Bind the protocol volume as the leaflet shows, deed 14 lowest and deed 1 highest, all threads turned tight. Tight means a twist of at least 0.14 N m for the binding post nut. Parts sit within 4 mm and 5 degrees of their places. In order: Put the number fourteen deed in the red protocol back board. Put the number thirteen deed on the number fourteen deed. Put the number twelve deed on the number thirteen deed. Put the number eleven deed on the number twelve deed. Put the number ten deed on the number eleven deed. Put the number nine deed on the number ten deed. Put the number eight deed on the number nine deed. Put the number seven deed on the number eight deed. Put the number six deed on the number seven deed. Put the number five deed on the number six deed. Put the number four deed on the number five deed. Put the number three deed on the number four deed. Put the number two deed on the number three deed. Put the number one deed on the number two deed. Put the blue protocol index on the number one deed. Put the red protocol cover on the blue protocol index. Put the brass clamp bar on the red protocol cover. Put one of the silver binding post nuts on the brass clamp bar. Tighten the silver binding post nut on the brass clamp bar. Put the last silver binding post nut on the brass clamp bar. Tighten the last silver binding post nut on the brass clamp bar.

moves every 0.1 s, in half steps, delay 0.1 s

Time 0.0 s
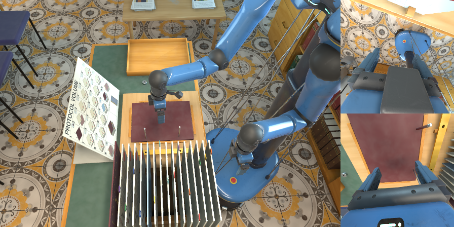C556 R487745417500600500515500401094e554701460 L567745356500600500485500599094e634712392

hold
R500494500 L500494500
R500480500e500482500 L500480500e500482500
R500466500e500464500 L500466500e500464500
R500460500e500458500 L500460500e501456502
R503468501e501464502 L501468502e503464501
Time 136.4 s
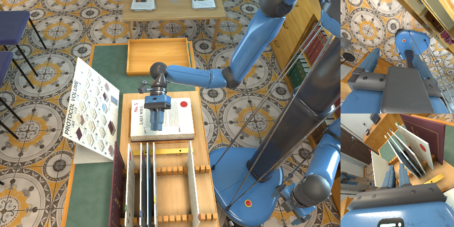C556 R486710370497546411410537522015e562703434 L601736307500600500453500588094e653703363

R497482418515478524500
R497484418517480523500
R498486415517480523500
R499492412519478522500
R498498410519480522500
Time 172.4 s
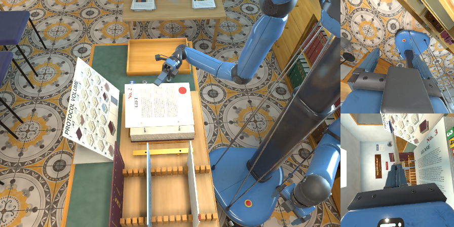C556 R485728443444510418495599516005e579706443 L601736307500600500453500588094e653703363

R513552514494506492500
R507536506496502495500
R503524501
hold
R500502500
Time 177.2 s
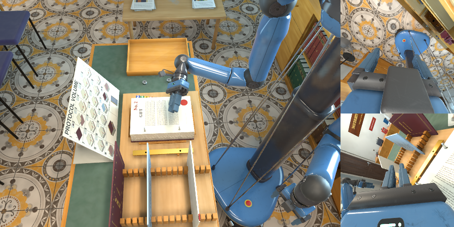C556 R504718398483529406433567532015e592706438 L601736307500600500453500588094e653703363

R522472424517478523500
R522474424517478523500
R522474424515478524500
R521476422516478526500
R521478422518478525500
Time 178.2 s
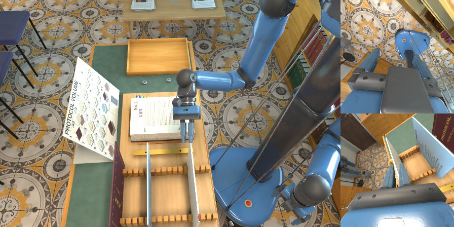C556 R516706354502557418403520512015e579706436 L601736307500600500453500588094e653703363

R518492415517478523500
R517500413517478523500
R516510420517484518500
R513518432515488513500
R507520453510494508500
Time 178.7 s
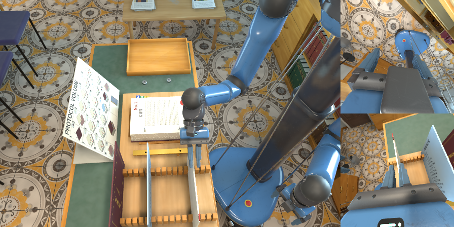C556 R521708332504570428400501496015e569704424 L601736307500600500453500588094e653703363

R503518472506498504500
R501510488
hold
R499498503500500500500
hold
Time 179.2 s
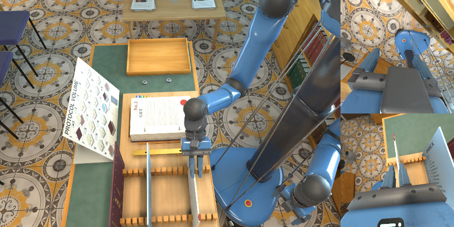C556 R521710328503572431400500495015e568703421 L601736307500600500453500588094e653703363

R500502500502500499500
R500520500509500500500
R499536503513500500500
R499540503513500500500
R501538502512500501500
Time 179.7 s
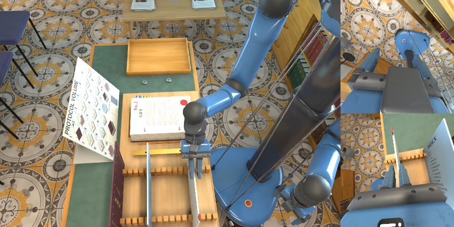C556 R521716329503577437400500495015e568703420 L601736307500600500453500588094e653703363

R501532502
R501524502
R500512500
hold
R500500500
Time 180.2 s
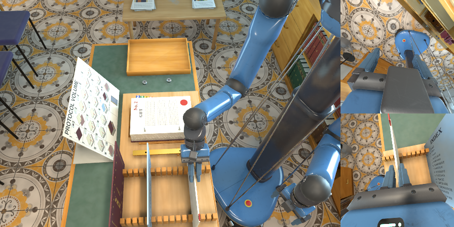C556 R521722329503579439400500495015e569703421 L601736307500600500453500588094e653703363

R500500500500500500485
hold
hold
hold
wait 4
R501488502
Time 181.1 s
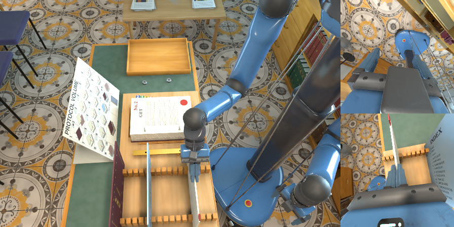C556 R521722329503579439400500495005e569703421 L601736307500600500453500588094e653703363

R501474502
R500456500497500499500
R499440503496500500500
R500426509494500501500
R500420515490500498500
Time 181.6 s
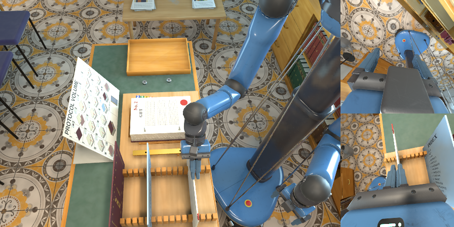C556 R521711329503578437400500495000e566702419 L601736307500600500453500588094e653703363

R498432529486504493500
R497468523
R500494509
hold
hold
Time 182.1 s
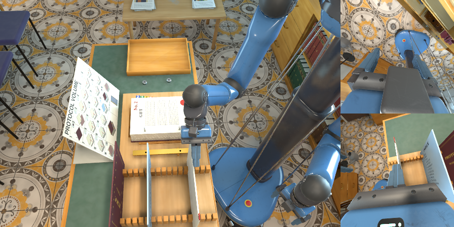C556 R520700334504573431400502497000e565702420 L601736308500600500453500588094e653703363

R501512493500500500513
R502526486499498503500
R502536479
R502538479499498503500
R503532483
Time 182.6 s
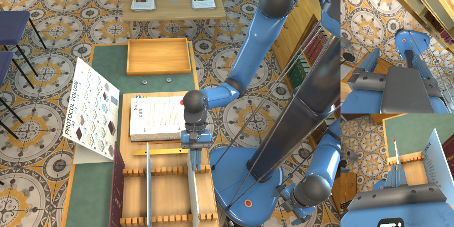C556 R521706330504573431400501496013e567703421 L601736307500600500453500588094e653703363

R503522488498500501500
R499512494498500501500
hold
hold
hold
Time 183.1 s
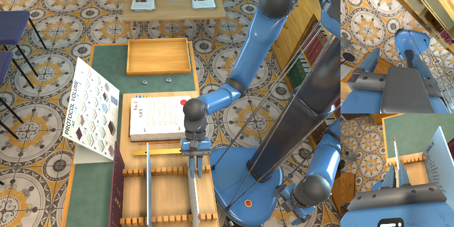C556 R521710328503572431400500495013e568703421 L601736307500600500453500588094e653703363

R501518502507500501500
R499536503514500502500
R499540503513500500500
R501538502511500499500
R501532502
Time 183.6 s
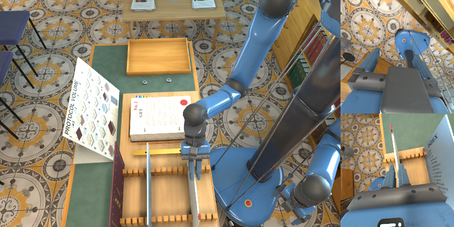C556 R521719329503578438400500495013e568703421 L601736307500600500453500588094e653703363

R501524502503500501500
hold
R500502500
hold
R500500500500500500487
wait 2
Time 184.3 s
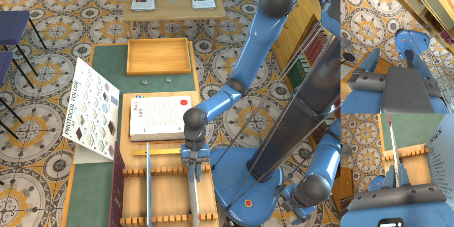C556 R521722329503579439400500495013e569703421 L601736307500600500453500588094e653703363

hold
hold
hold
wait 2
R500488500
R500474500
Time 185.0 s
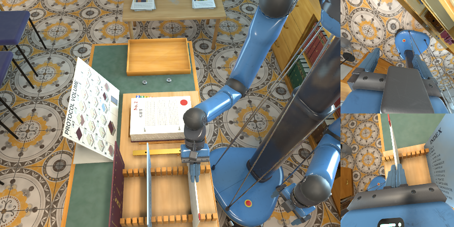C556 R521722329503579439400500495005e569703421 L601736307500600500453500588094e653703363

R500454500497500499500
R500438504496500500500
R501422511493500499500
R499412518488500499500
R493418536480504494500
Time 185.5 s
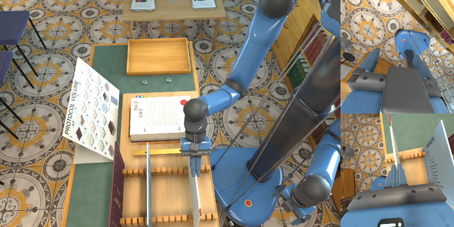C556 R521706330503576436400501496005e565702418 L601736307500600500453500588094e653703363

R484434556474510488500
R479456569473516484500
R475474571474518481500
R473486570475518479500
R473490570475518479500
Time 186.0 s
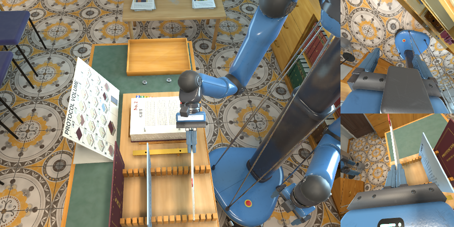C556 R515692347504558419401515506005e570705430 L601736307500600500453500588094e653703363

R474492567475518479500
R472494568477520478500
R473496570477520478500
R473498570477518478500
R473500570476518476500
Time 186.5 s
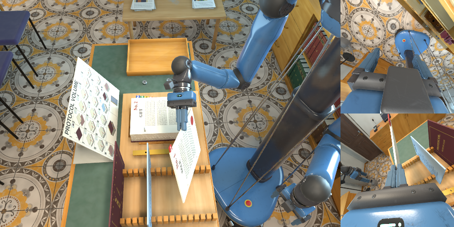C556 R508691366498537407409538517005e579706438 L601736307500600500453500588094e653703363

R471502571476520476500
R471504571477520478500
R474506572478518477500
R474508572478518475500
R474512572478520475500
